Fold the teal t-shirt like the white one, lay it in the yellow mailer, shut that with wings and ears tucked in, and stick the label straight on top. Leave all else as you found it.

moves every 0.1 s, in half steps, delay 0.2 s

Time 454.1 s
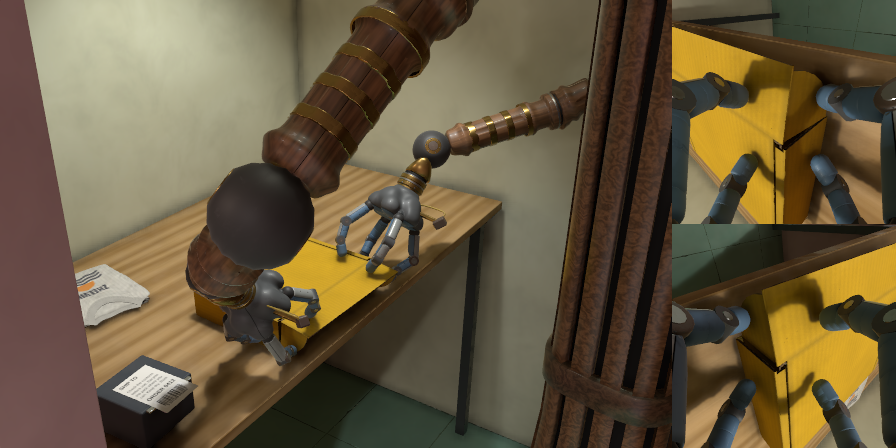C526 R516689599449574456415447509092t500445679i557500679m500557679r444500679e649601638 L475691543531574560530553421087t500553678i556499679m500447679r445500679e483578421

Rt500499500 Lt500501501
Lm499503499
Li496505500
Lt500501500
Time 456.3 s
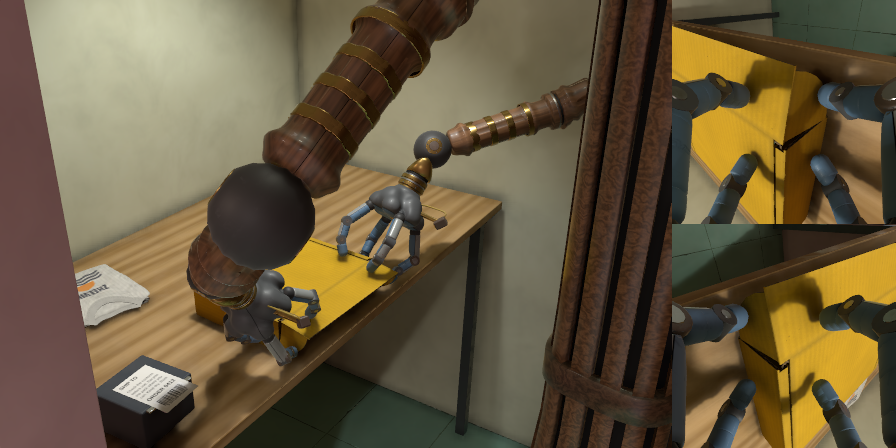C526 R517689599449574456415447509095t500442680i557500679m500557679r444500679e650601638 L475691543531574561530553421090t500555679i555500679m500446679r445500679e483578421

R501498498t500501499
L502506501499500502500
Rt500501499
R501500498 L502506499502500501500i496506499
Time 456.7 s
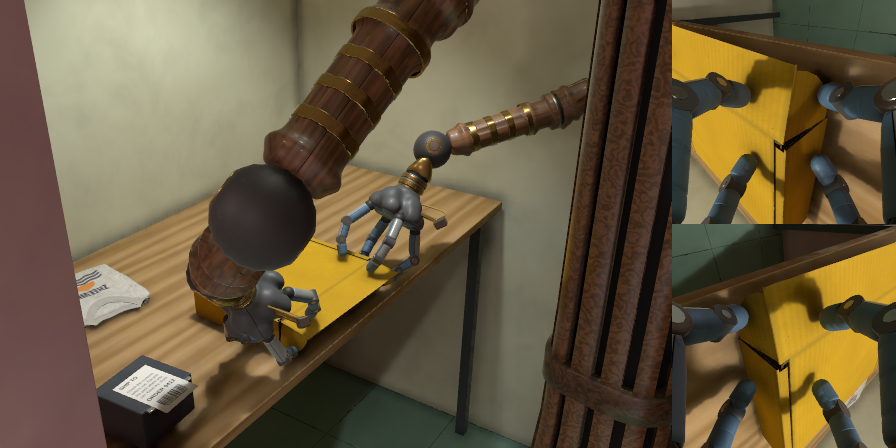C526 R516689599449574456415447509094t500443679i557500679m500557679r444500679e650601638 L475691543531573561530553421090t500555679i555500679m500445679r445500679e483578421

hold
Rt500501500
L502506499500500500500
L502506499502500501500i496506499m500499500
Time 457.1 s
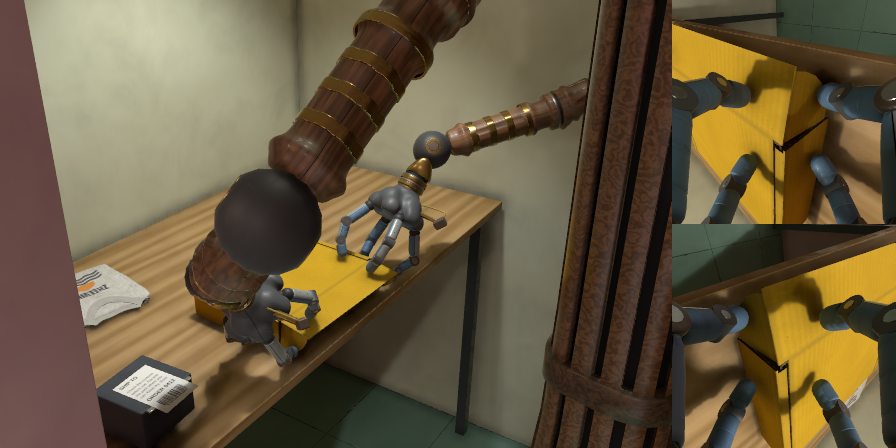C526 R516689599449574456415447509094t500443679i557500679m500557679r444500679e650601638 L475691543531572562531554422090t500555679i555500679m500445679r445500679e485580421

L502506499502500501500
L502504499502500501500
L502504499
Lm499500500
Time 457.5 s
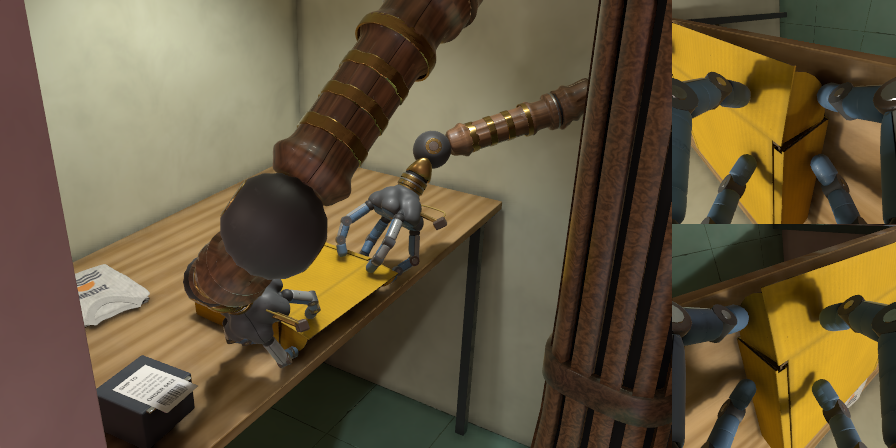C526 R516689599449574456415447509094t500443679i557500679m500557679r444500679e650601638 L475691543532570563532555423090t500554679i555500679m500445679r445500679e486581421

hold
Li496505499m499501500
hold
Lt500501500
hold
Li496504499
hold
Lm499502500
Rt500501500
R501498498 Lm500502500
hold
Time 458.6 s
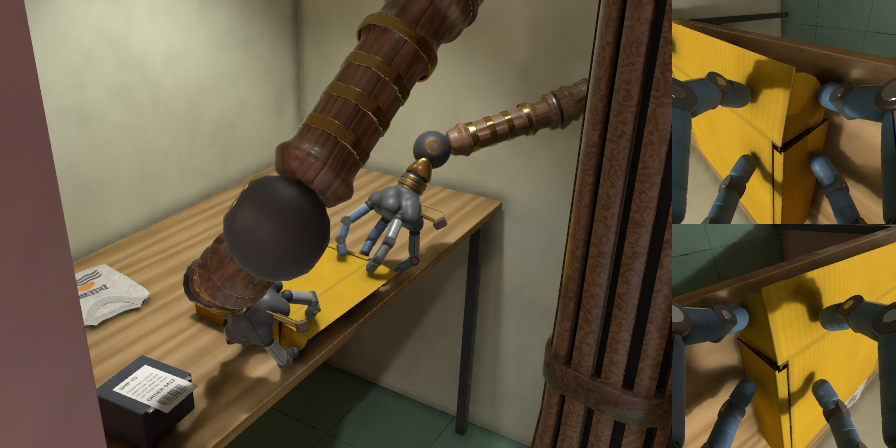C526 R516689599449574456415447509094t500443679i557500679m500557679r444500679e650601638 L475691543533570564532555423091t500555679i555501678m500445679r445500679e487581421

L502504499
Rt500502500 Li496504500
hold
Lm500503499
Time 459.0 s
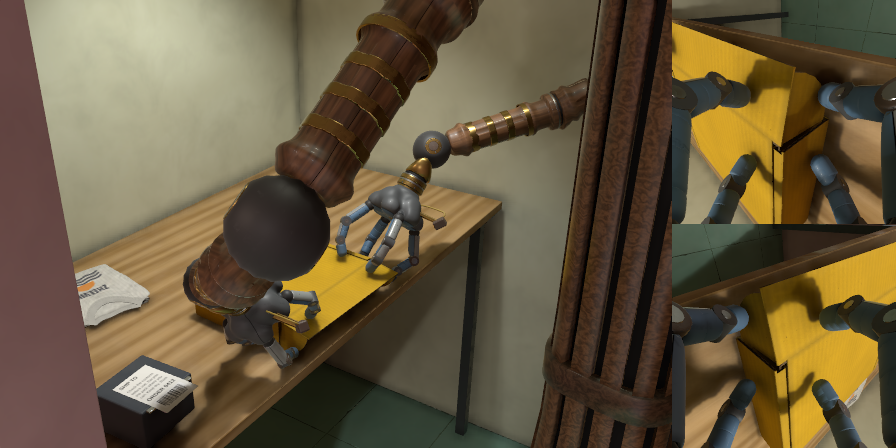C526 R516689599449574456415447509094t500443679i557500679m500557679r444500679e649601638 L475691543533570564532555423091t500555679i555500678m500445679r445500679e487582421

Rt500501500 Lt500499500
R502500501501502502500 L502504501501500502500i496503500
R500500500 L502506501
R500500500501500502500 L502506499501500504500
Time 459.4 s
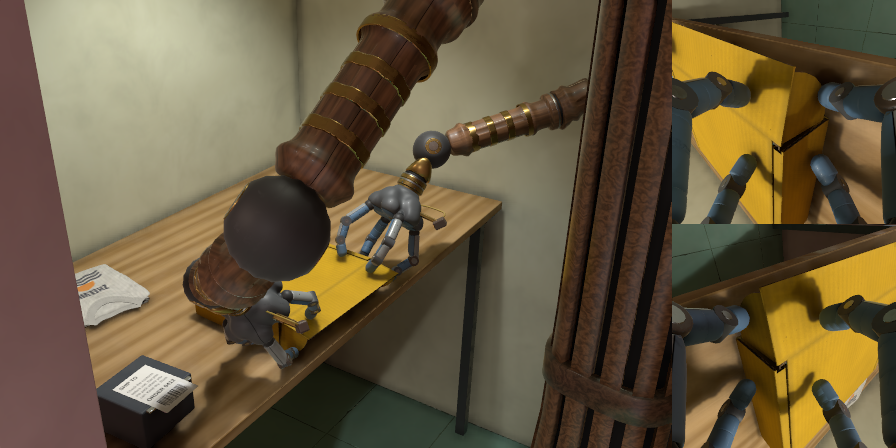C526 R516689599449574456416447509093t500444679i557500679m500557679r444500679e650601638 L475691543533570564532556423090t500555679i555501679m500446679r445500679e487582421

L502506501500500506500m499502500
R500502500501500502500 L502506501500500506500
L502506501500500506500
R500500500t500500499 L502508501i495503499
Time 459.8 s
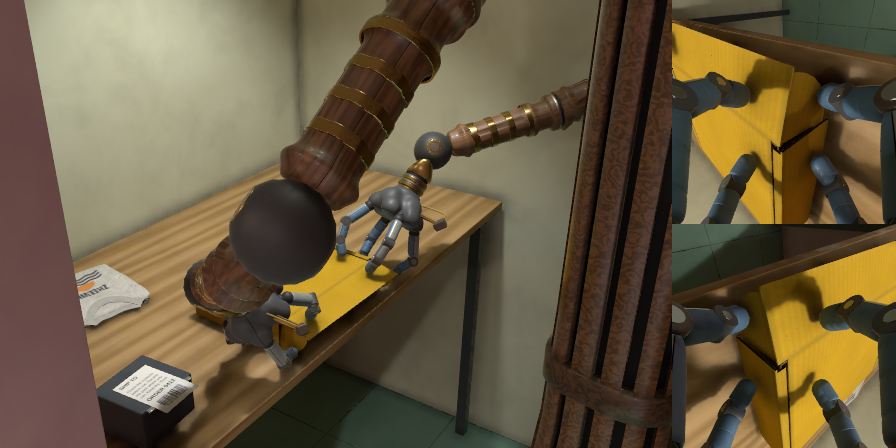C526 R516690599448574457416446508093t500444679i557500679m500557679r444500679e650602637 L475691543532569565530557424089t500554679i555500679m500446679r445500679e488582420

Lm499501500
L502508501499498504500
Lt500501500
Rt500500501 Li494504500
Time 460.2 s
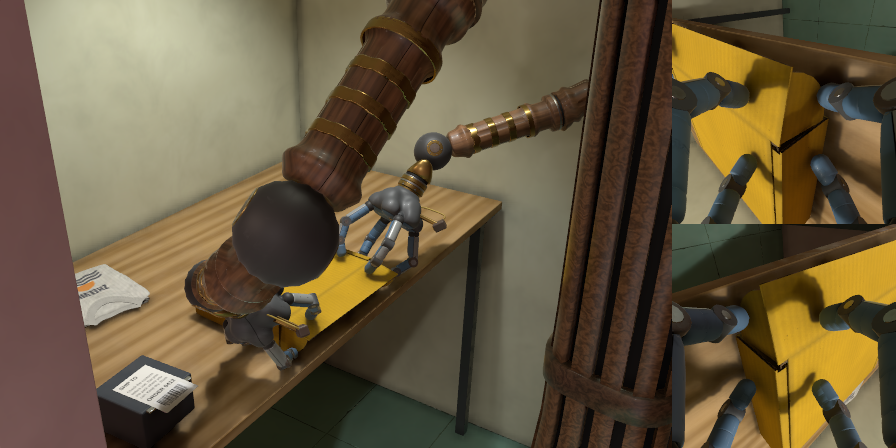C526 R515690599448574457417445508093t500443678i557500679m500557679r444500679e650602637 L475692543531569565530558424089t500554679i555499679m500446679r445500679e489583420

hold
Li494505500
hold
L501506502
hold
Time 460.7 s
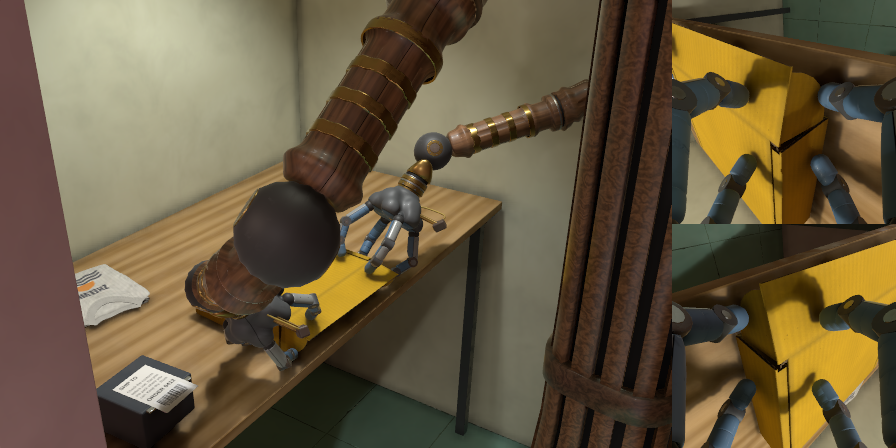C526 R516690599448574457417445508094t500443679i557500679m500557679r444500679e650602637 L475692543531569565530558424090t500555679i556500679m500446679r445500679e489583420

R502498501
Li493505499m498501500
R504500501 Lt500499500
R504500501
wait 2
Lm499500500
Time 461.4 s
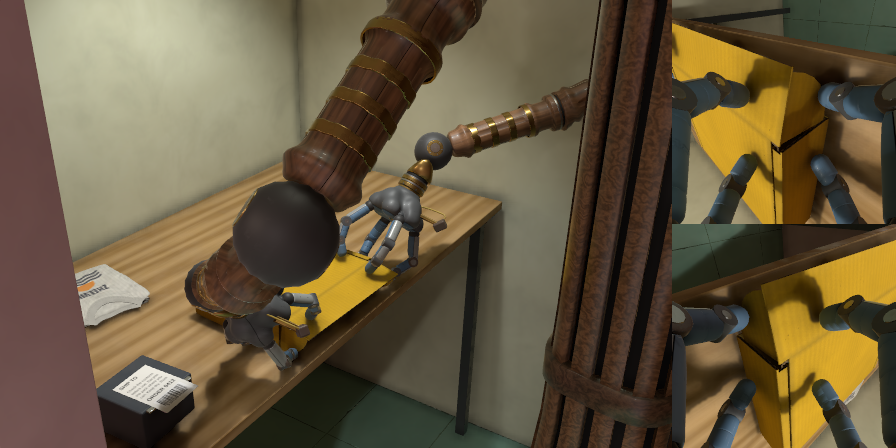C526 R516690599448574457417445508094t500443679i557500679m500557679r444500679e650602637 L475692543531569565530558424090t500555679i555500679m500446679r445500679e489583420

hold
Li493505500
Rt500500499
hold
hold
